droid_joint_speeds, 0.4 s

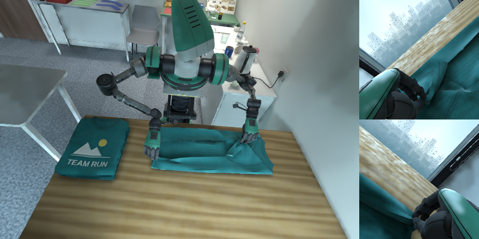R joints 89 54 -88 120 -160 68 -99, 590 -137 45, 35 -1 -94, 94 0 35, 0, tips 17 47 121, 22 57 126, 5 55 124, -12 50 122, -28 52 110. L joints -24 56 41 135 57 -57 15, 457 361 61, 24 -3 -97, -96 12 -24, 0, tips 16 -48 121, 24 -56 126, 4 -54 125, -13 -50 122, -28 -52 109. Torso joints 164. Base. Camera 989 -81 829, -64 6 -76, -2 99 10

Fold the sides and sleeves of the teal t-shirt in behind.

[-0.04, 0.01, -0.02, 0.03, -0.08, -0.01, 0.05, 1.00, 0.000, 0.000, 0.000, 0.000, 0.000, 0.000, 0.000, 0.000, 0.000, 0.000, 0.000, 0.000, 0.000, 0.000, 0.000, -0.06, -0.08, 0.01, 0.01, 0.01, 0.04, -0.10, 1.00, 0.000, 0.000, 0.000, 0.000, 0.000, 0.000, 0.000, 0.000, 0.000, 0.000, 0.000, 0.000, 0.000, 0.000, 0.000, 0.000, 0.000, 0.000, 0.000]
